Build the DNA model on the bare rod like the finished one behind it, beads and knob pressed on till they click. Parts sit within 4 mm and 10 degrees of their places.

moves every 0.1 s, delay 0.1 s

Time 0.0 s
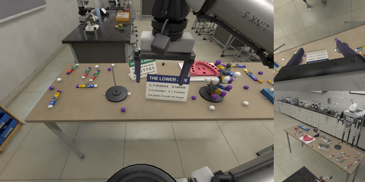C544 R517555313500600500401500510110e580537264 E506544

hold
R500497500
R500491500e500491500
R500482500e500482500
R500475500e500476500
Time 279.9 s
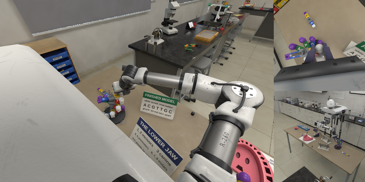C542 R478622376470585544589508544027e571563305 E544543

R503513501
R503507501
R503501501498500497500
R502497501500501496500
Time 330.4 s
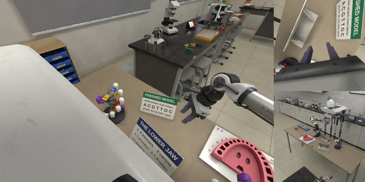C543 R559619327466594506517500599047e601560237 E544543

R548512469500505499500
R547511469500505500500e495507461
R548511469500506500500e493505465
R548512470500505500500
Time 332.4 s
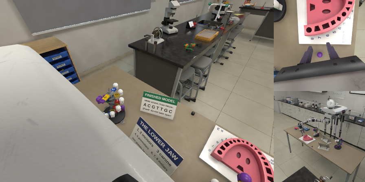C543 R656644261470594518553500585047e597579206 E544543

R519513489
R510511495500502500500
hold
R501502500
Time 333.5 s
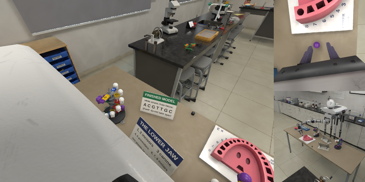C543 R665650255472594520557500582047e599584212 E544543

R500500501
hold
hold
R498501498
R495503497
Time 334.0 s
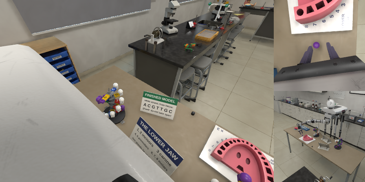C543 R665650256472594520557500582047e599584213 E544543

R492510495
R491517495
R493522496499500500500
R496522499
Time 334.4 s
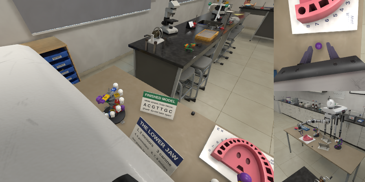C543 R662654254472594520557500582047e597585209 E544543

R499518500
R500512500
hold
hold
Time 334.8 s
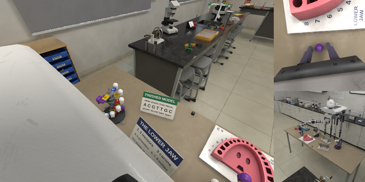C543 R661661253472594519557501582047e597589209 E544543

hold
R500500500500500500460
R500500500500500500460
R500500500500500500460
hold
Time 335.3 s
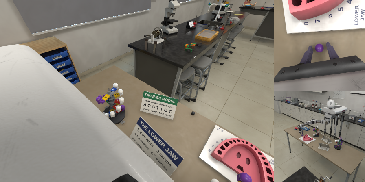C543 R661662253472594519557501582039e597589209 E544543

R500500500500500500469
hold
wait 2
R500495500500500500508
R500490500e501491499
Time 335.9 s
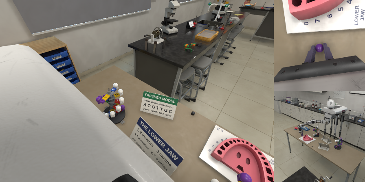C543 R661662253472594519557501582027e597589209 E544543

R497481502
R492475506
R482470514500500500508
R472469522
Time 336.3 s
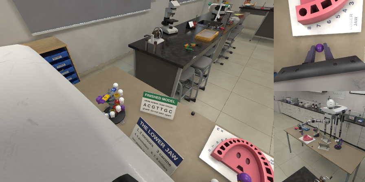C543 R659654255472594519557501582028e597584207 E544543

R465470528
R462472530
R460475531
R459476531
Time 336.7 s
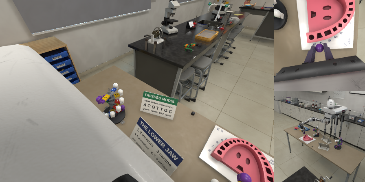C543 R645642267472594519557500582028e594577200 E544543

R457479531
R457480532
R456481531
R456482531
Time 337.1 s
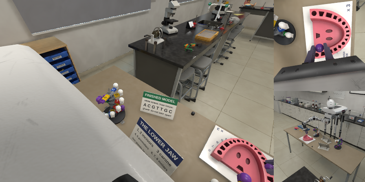C543 R628634280472594519557500582028e592571197 E544543

R455483531e501485506
R455485530
R454486530
R453486530
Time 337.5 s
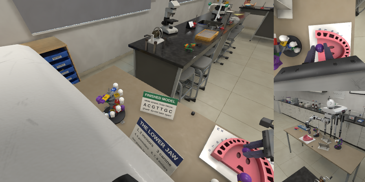C543 R609627293472594519557500582028e593565199 E544543

R453487529
R452489528
R451490527
R451491526
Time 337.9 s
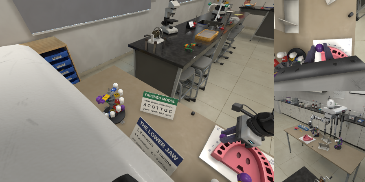C543 R589622306472594519557500582028e595561205 E544543

R451491526500500500500
R450492525
R449492524e503482532
R449493523e502482534
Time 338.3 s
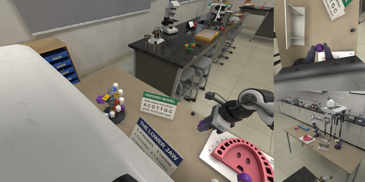C543 R569618317472594519557500582028e597555216 E544543

R448493522e501484537
R448493521
R448493520e501496541
R448493519e502504543
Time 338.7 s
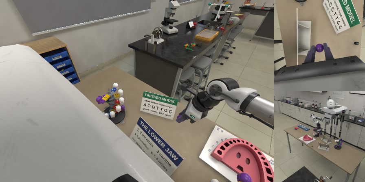C543 R548616326472594519557500582028e597548231 E544543

R447493518e498502547
R447492518500500500500e497505550
R446492516e493501550
R446492516e488496550
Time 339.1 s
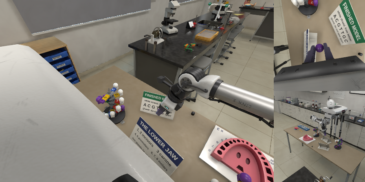C543 R526612334472594519557500582028e597549250 E544543

R446492515e485501552
R446491515e481502553
R446491514e476497551
R446491514e474502551
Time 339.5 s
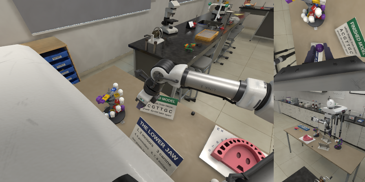C543 R503609341472594519557500582028e591549271 E544543

R446491513e471503549
R446491512
R447491512500500500500
R448492511e463504541
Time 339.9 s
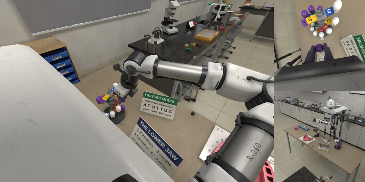C543 R481605346472594519557500582028e578548291 E544543

R455494509e467511536
R464498507
R477500505
R486502502
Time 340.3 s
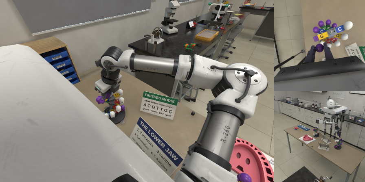C543 R464604350472594519557500582028e564549306 E544543

R494501501
R498501501
hold
hold
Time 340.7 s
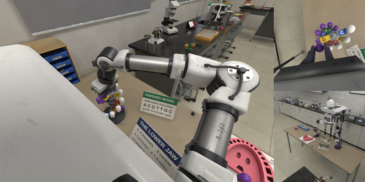C543 R461604351472594520557500582028e561549308 E544543

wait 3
R497501501499500500490
R493503502
R489508504
R488512504
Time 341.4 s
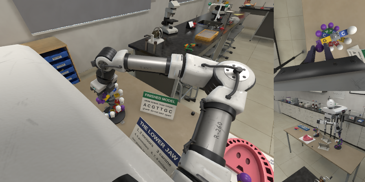C543 R459605351472594519557501582028e560549309 E544543

R492513503
R497512501
R500511500
R500511499501500500500
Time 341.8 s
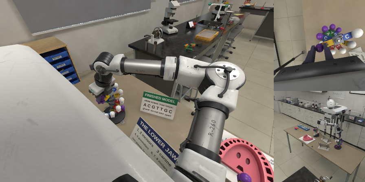C543 R457610352472594519557501582027e557551312 E544543

R499509500503500499500
R499508500505500498500
R500509499505500498500
R500513499503500498500
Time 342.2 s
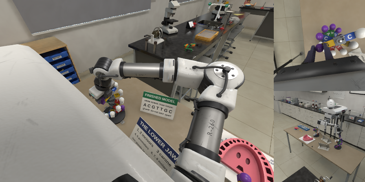C543 R456613353473593524557495582027e557551312 E544543

R500517499
R500520499
hold
hold
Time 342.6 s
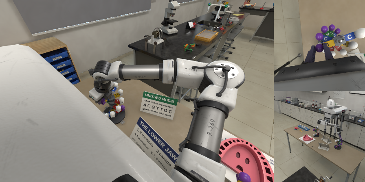C543 R456614353474592527557492582028e556551312 E544543

R501518498
hold
R501516498
R500513498
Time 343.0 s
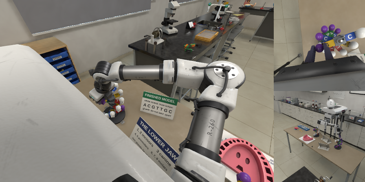C543 R456615353474592527557492582027e557551312 E544543

R500510498
R500505498
R500499498497499499500
R500496499496499500500
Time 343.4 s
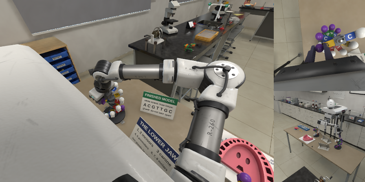C543 R457614353474593526557493582027e557551312 E544543

R500493499495500502500
R500492500496500502500
R500495500497500501500
hold
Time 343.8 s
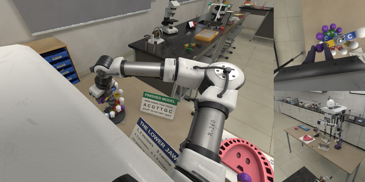C543 R457612352472594520556499583027e557552312 E544543

R500499500
hold
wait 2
R500503500
R500505500500500500510
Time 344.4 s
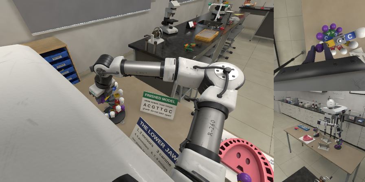C543 R457612352472594519556500583027e557552312 E544543

R500504500
hold
hold
hold
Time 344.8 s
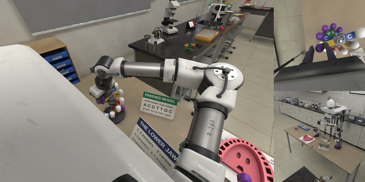C543 R457613352472594519556500583037e557552312 E544543

hold
R502496499
R504491498
R507483497500502500503
R512480497500504500500
R523483498500507500500
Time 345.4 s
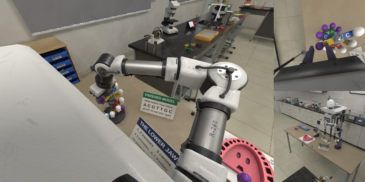C543 R458609352472594519557500582037e558551311 E544543

R535490500500510500500
R546498503500513500500
R553505504500514500500
R557510506500514500500
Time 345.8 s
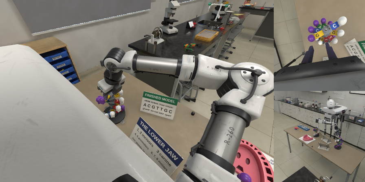C543 R471604351475594523568500574040e568547302 E544543

R558512507500514500500
R557514507500514500500
R557514507500514500500
R557513508500513500500
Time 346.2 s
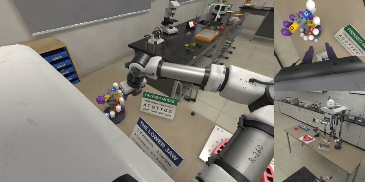C543 R495609353479594528581500558040e581549288 E544543

R557512508500513500500
R557512508500513499500
R557511508500513499500
R558510508500513500500
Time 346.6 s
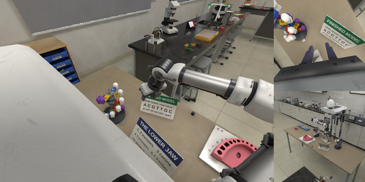C543 R519614356485594531591500542040e590553275 E544543

R558509508500514500500
R558509507500514500500
R557509507500513500500
R558510508500513500500
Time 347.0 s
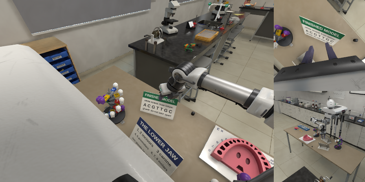C543 R543618359491594533597501524040e595555264 E544543

R558511508500514499500
R557514507500515499500
R556516507500515500500
R554523506500516500500
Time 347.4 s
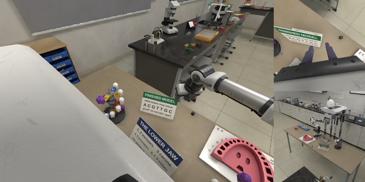C543 R567623362498594535600500505040e598558258 E544543

R551529506500516500500
R543536506500515499500
R535541505500515499500
R524541504500513499500
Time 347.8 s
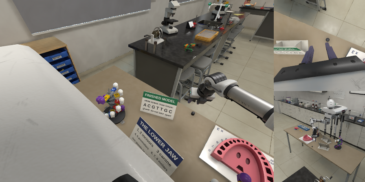C543 R588634364505594534598501483040e599565257 E544543

R516536503500510500500
R508525503500506500500
R503515502500504500500
R501507501
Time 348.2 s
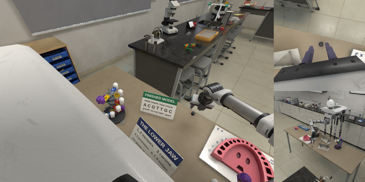C543 R595649365510594533595501468040e599572260 E544543

hold
R500500500
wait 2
R501505501
R502511501
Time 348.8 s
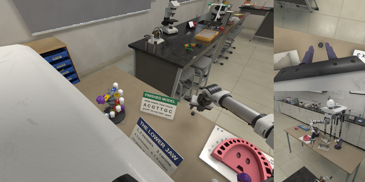C543 R596650365511594533594501467040e599573261 E544543

R503520501
R503525501
R501523501
R500516501
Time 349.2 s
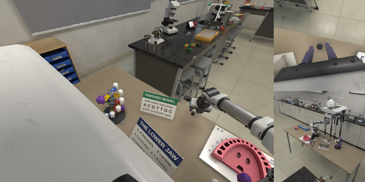C543 R597658365511594532594501467040e599577262 E544543

hold
R500502500
hold
R500500500500500499460
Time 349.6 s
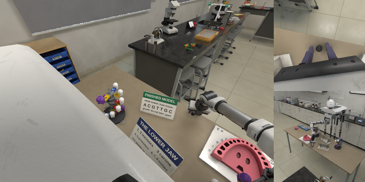C543 R597662366511594533594501467040e599579263 E544543

hold
R500500500500500500500
hold
hold
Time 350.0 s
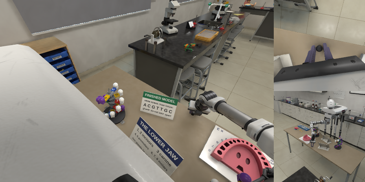C543 R597662366511594533594500467021e599579263 E544543

hold
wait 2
R500495500500500500508
R500489499
R499479497
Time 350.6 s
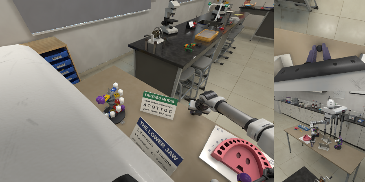C543 R597660366511594533594500467019e599579262 E544543

R496471494
R489464486
R481462477
R470465473500500500508
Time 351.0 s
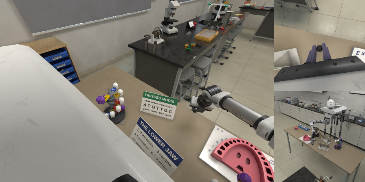C543 R594648362512594533594500467020e600572259 E544543

R462470473
R455475478
R451477483
R447480488
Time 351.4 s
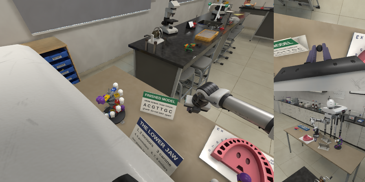C543 R577636352512594533594500467020e600562251 E544543

R446481491
R446482495
R446482497
R446483499
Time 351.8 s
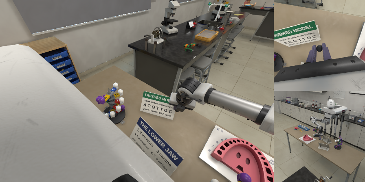C543 R555628349511594533594500467020e597555256 E544543

R445483500
R446483502e483490537
R446482504e485504540
R446482505e482507543
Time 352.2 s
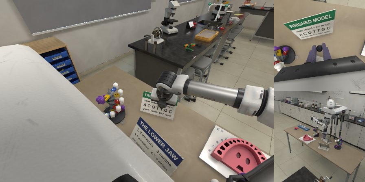C543 R533621350511594533594500467020e592549270 E544543

R446483506499500500500e476499544
R446482507
R446482508
R447482509e467505542
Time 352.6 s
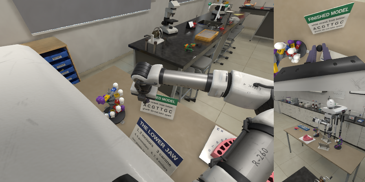C543 R510614353512594532594500466020e582549287 E544543

R448482511e465508541
R448482512e460501537
R448481512
R448482512
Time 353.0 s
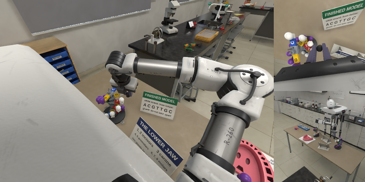C543 R488606357511594532594500466020e567549304 E544543

R450484512
R457488512
R465491510
R477496507
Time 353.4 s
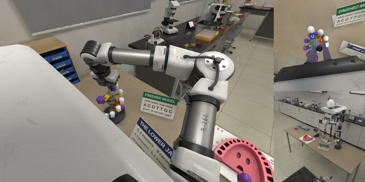C543 R469600363512594532594500466020e549545314 E544543

R486500504
R494502502
hold
R500500500
